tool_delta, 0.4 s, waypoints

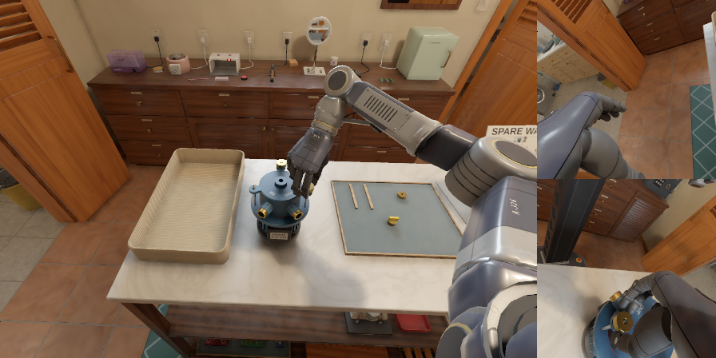R 101 434 414, 0 100 0, -64 0 -77, 31, tips 15 24 125, 24 70 125, 7 70 125, -10 40 66, -21 39 60. L -492 331 180, 0 100 0, 53 1 -85, 96, tips 15 12 123, 21 -106 124, 4 -106 125, -13 -107 122, -28 -104 102. Base. Head -12 45. Camera 639, 1 70 71, 100 -1 0

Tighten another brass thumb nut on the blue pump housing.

R499499500500500500489t499502500i500492500m500491500r500500500l500500500 L501499500500500500500 B500500500
